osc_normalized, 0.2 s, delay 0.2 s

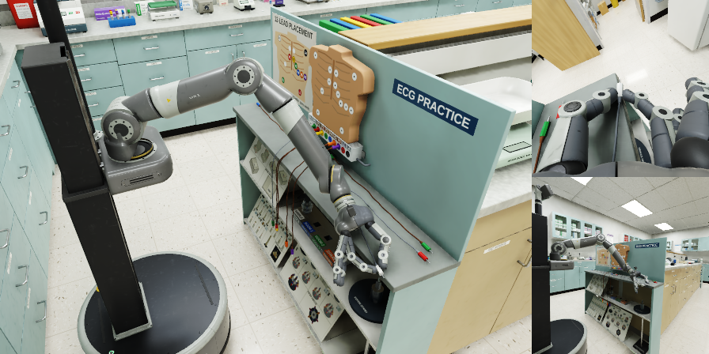R 572 -597 782, -3 -89 -45, -88 24 -42, 5, tips 0 -16 175, 30 111 168, 0 12 177, -30 110 169. Base. Camera 5 -1159 1580, 33 76 -56, 91 -42 -2

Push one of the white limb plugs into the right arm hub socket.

[0.034, 0.034, 0.123, -0.026, 0.013, 0.013, 1.00, 0.000, 0.000, 0.000, 0.000, -0.030, 0.018, 0.000, 0.000, 0.000, 0.000, 0.012, -0.011, 0.000, 0.000, 0.000]
